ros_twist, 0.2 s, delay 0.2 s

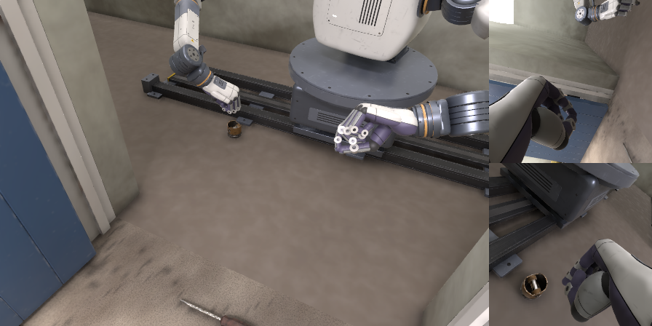R 323 -278 125, -16 -2 -99, -47 88 6, 0, tips 21 44 80, 17 48 125, 6 44 74, -10 41 67, -22 39 60. L 512 173 317, 63 -36 -68, 10 91 -39, 0, tips 15 -46 116, 18 -53 120, 6 -35 76, -10 -43 56, -22 -42 51. Base. Camera 1036 341 746, -59 -46 -67, -62 78 1

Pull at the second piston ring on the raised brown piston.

right_twist: {linear: {x: -0.026, y: -0.024, z: -0.002}, angular: {x: -0.14, y: 0.12, z: -0.13}}
right_gripper: {position: 0.000}
right_thumb: {thumb_x: 0.000, thumb_y: 0.000, thumb_z: 0.000}
right_index: {index_x: 0.000, index_y: 0.000, index_z: 0.000}
right_middle: {middle_x: 0.000, middle_y: 0.000, middle_z: 0.000}
right_ring: {ring_x: 0.000, ring_y: 0.000, ring_z: 0.000}
right_little: {little_x: 0.000, little_y: 0.000, little_z: 0.000}
left_twist: {linear: {x: 0.000, y: 0.000, z: 0.000}, angular: {x: 0.00, y: 0.00, z: 0.00}}
left_gripper: {position: 0.000}
left_thumb: {thumb_x: 0.000, thumb_y: 0.000, thumb_z: 0.000}
left_index: {index_x: 0.000, index_y: 0.000, index_z: 0.000}
left_middle: {middle_x: 0.000, middle_y: 0.000, middle_z: 0.000}
left_ring: {ring_x: 0.000, ring_y: 0.000, ring_z: 0.000}
left_little: {little_x: 0.000, little_y: 0.000, little_z: 0.000}
cmd_vel: {linear: {x: 0.000, y: 0.000}, angular: {z: 0.00}}
